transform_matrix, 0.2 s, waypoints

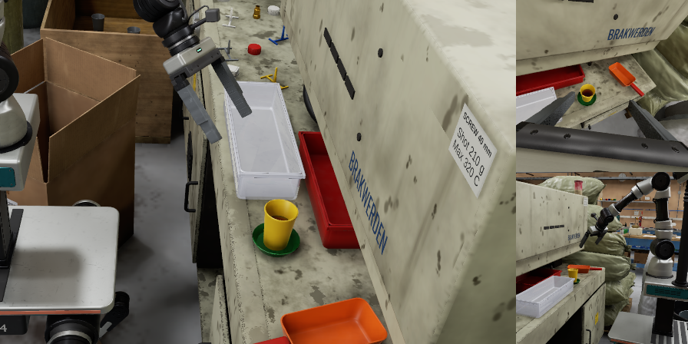R 501 -122 301, 54 -42 -73, -53 -84 10, 128. Camera 331 -1242 1033, 17 78 -60, 99 -12 12
matrix: 0.654 -0.526 0.543 0.501 -0.330 -0.845 -0.421 -0.122 0.681 0.097 -0.726 0.301; gripper: 0.128

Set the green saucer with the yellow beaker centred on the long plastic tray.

matrix: 0.783 -0.297 0.546 0.538 -0.203 -0.953 -0.227 -0.132 0.587 0.067 -0.807 0.202
